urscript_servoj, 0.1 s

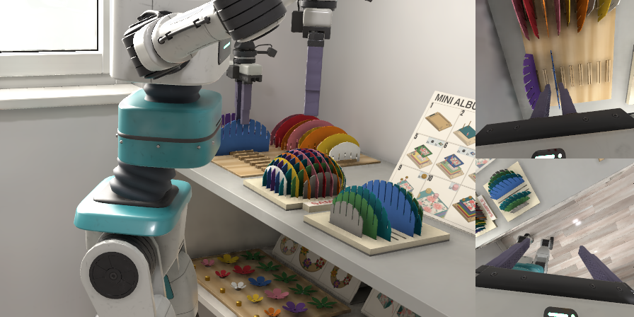R joints 116 52 -84 122 119 -103 74, 329 -200 325, 0 0 -100, 0 -100 0, 128. L joints 89 128 -97 100 89 -82 7, 127 654 111, 0 0 -100, 58 -82 0, 20. Torso joints 387. Base. Camera 334 -1607 573, -9 96 -25, 99 11 4
servoj([2.0313, 0.9109, -1.4637, 2.1301, 2.0717, -1.8049, 1.2952]) # right
rq_move(0) # right
servoj([1.5505, 2.2404, -1.6976, 1.7499, 1.5585, -1.4231, 0.1239]) # left
rq_move(215) # left
set_torso([0.387])
set_base([0.000, 0.000, 0.0000])

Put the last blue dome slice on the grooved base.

rq_move(255) # left
set_base([0.000, 0.000, 0.0003])
